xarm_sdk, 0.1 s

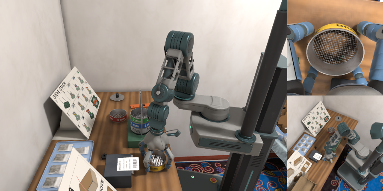R 329 273 830, 0 0 -100, 38 93 0, 112, tips 0 -64 157, 66 0 158, 0 66 158, -66 0 158. Base. Camera 264 956 1529, 16 -87 -47, -98 -19 2
arm.set_servo_cartesian([329.4, 273.4, 830.0, 180.0, 0.0, 157.9])
arm.set_gripper_position(591)
arm.move_thumb(0.0, -64.5, 157.2)
arm.move_index(65.9, 0.0, 157.5)
arm.move_middle(0.0, 66.1, 157.6)
arm.move_ring(-65.7, 0.0, 157.6)
base.move(0.0, 0.0, 0.0)

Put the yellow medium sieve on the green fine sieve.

arm.set_servo_cartesian([329.4, 273.7, 828.0, 179.9, 0.0, 157.9])
arm.set_gripper_position(483)
arm.move_thumb(0.0, -51.9, 156.7)
arm.move_index(50.7, 0.0, 156.6)
arm.move_middle(0.0, 51.1, 156.7)
arm.move_ring(-50.5, 0.0, 156.6)
base.move(0.1, 0.0, 0.0)
